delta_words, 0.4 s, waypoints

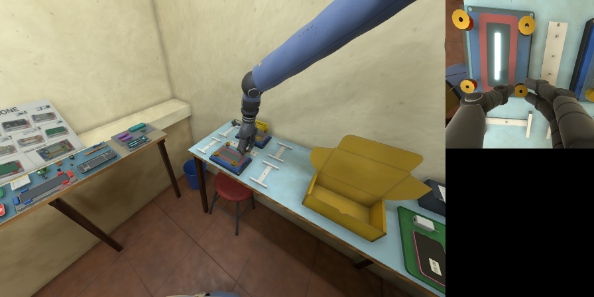R 117 514 596, 0 100 0, 60 0 80, 17, tips 0 -20 177, 15 17 178, -15 21 179. Base. Camera 581, 0 64 76, 100 0 0

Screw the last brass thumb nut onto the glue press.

R down 1 away 1 cw 45 close 15t500508497i500495498m500491497 B500500500
